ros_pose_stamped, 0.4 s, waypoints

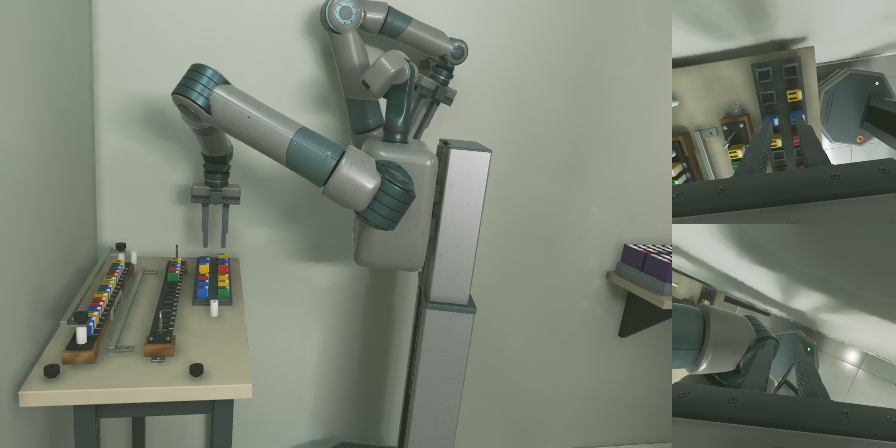R -7 -305 416, 33 -6 -94, -83 -50 -26, 30. L 517 -84 84, 1 -3 -100, -96 -28 0, 37. Base. Camera 106 1353 545, 5 -97 -25, -99 -8 9
right_pose: {position: {x: -0.0075, y: -0.3052, z: 0.4159}, orientation: {x: -0.850, y: 0.499, z: -0.159, w: 0.060}}
right_gripper: {position: 0.0305}
left_pose: {position: {x: 0.5166, y: -0.0840, z: 0.0842}, orientation: {x: 0.799, y: -0.601, z: 0.012, w: 0.009}}
left_gripper: {position: 0.0367}
base: {forward: 0.0000, left: 0.0000, turn_left: 0.000}

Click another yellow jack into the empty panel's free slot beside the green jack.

right_pose: {position: {x: -0.0072, y: -0.3058, z: 0.4157}, orientation: {x: -0.850, y: 0.499, z: -0.158, w: 0.060}}
left_pose: {position: {x: 0.5032, y: -0.1267, z: 0.0605}, orientation: {x: 0.799, y: -0.601, z: 0.018, w: 0.012}}
base: {forward: 0.0000, left: 0.0001, turn_left: 0.000}
